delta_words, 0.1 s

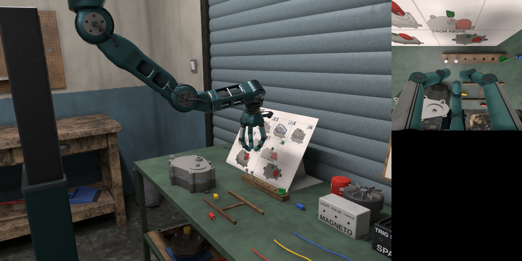R 206 368 1190, 0 100 0, -5 0 -100, 19, tips 0 -23 151, 13 8 151, -13 8 151. Base. Camera 520, -1 24 97, 100 5 0

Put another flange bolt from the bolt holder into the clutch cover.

R left 1 away 1 tipaway 0 open 4t500503501i503501502m497502502 B500500500
